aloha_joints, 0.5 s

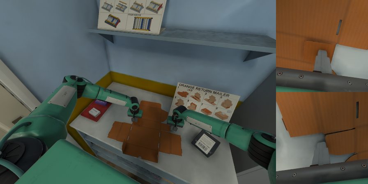R joints 68 14 -102 68 -103 65 -131, 621 -36 15, -1 4 -100, -18 98 4, 0. L joints 75 41 -114 89 79 -52 63, 571 247 19, 2 -8 -100, -18 98 -8, 0. Torso joints 747. Base. Camera 132 35 765, 68 30 -66, 41 -91 0
[1.308, 0.718, -1.993, 1.555, 1.382, -0.910, 1.106, 0.00, 1.192, 0.242, -1.787, 1.193, -1.792, 1.128, -2.289, 0.00, 0.747, 0.000, 0.000, 0.000]

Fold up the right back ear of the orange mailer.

[1.301, 0.715, -1.993, 1.547, 1.382, -0.903, 1.103, 0.00, 1.165, 0.279, -1.732, 1.204, -1.733, 1.072, -2.353, 0.00, 0.746, 0.000, 0.000, -0.001]
